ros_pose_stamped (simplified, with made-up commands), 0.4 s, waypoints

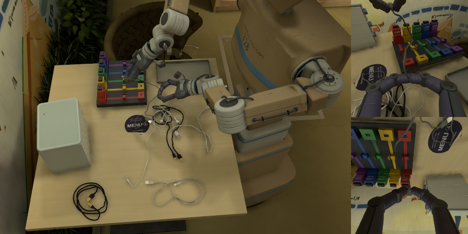R 560 -127 174, 57 -16 -80, 27 96 0, 4, tips 0 -11 145, 0 9 146. L 451 -95 75, 75 -49 -43, -55 -84 0, 0, tips 0 5 129, 0 -4 129. Base. Camera 685 730 1124, -20 -53 -82, -94 34 1
right_pose: {position: {x: 0.5604, y: -0.1273, z: 0.1744}, orientation: {x: 0.130, y: 0.941, z: -0.042, w: 0.311}}
right_gripper: {position: 0.0036}
right_thumb: {thumb_x: 0.0000, thumb_y: -0.0109, thumb_z: 0.1454}
right_index: {index_x: 0.0000, index_y: 0.0093, index_z: 0.1459}
left_pose: {position: {x: 0.4509, y: -0.0954, z: 0.0748}, orientation: {x: 0.811, y: -0.244, z: 0.510, w: 0.151}}
left_gripper: {position: 0.0000}
left_thumb: {thumb_x: 0.0000, thumb_y: 0.0052, thumb_z: 0.1286}
left_index: {index_x: 0.0000, index_y: -0.0041, index_z: 0.1290}
base: {forward: 0.0000, left: 0.0000, turn_left: 0.000}

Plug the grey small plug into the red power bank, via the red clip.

right_pose: {position: {x: 0.5914, y: -0.1452, z: 0.1097}, orientation: {x: 0.128, y: 0.947, z: -0.038, w: 0.292}}
right_gripper: {position: 0.0000}
right_thumb: {thumb_x: 0.0000, thumb_y: 0.0263, thumb_z: 0.1193}
right_index: {index_x: 0.0000, index_y: -0.0396, index_z: 0.1009}
left_pose: {position: {x: 0.4395, y: -0.1050, z: 0.0659}, orientation: {x: 0.822, y: -0.260, z: 0.483, w: 0.154}}
left_thumb: {thumb_x: 0.0000, thumb_y: -0.0154, thumb_z: 0.1111}
left_index: {index_x: 0.0000, index_y: 0.0263, index_z: 0.1001}
base: {forward: 0.0000, left: -0.0001, turn_left: 0.000}
